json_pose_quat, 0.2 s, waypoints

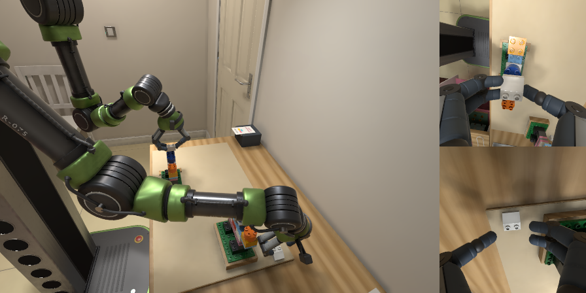R 671 -344 50, -3 14 -99, -100 -5 3, 48, tips 0 -33 130, 12 32 131, -12 32 131. L 389 37 167, -8 -2 -100, 99 9 -8, 25, tips 0 20 127, 12 -22 130, -12 -22 130. Base. Camera 409 -617 601, 21 81 -55, 97 -22 5
{"right": {"position": [0.671, -0.344, 0.050], "rotation": [0.039, -0.721, 0.689, 0.061], "gripper": 0.048, "thumb": [0.000, -0.033, 0.130], "index": [0.012, 0.032, 0.131], "middle": [-0.012, 0.032, 0.131]}, "left": {"position": [0.389, 0.037, 0.167], "rotation": [0.020, -0.675, -0.737, 0.035], "gripper": 0.025, "thumb": [0.000, 0.020, 0.127], "index": [0.012, -0.022, 0.130], "middle": [-0.012, -0.022, 0.130]}, "base": [0.000, 0.000, 0.000]}

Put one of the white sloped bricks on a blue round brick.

{"right": {"position": [0.672, -0.344, 0.050]}, "left": {"position": [0.385, 0.043, 0.159], "rotation": [0.027, -0.690, -0.723, 0.028], "gripper": 0.010, "thumb": [0.000, 0.002, 0.117], "index": [0.012, -0.006, 0.122], "middle": [-0.012, -0.004, 0.122]}}
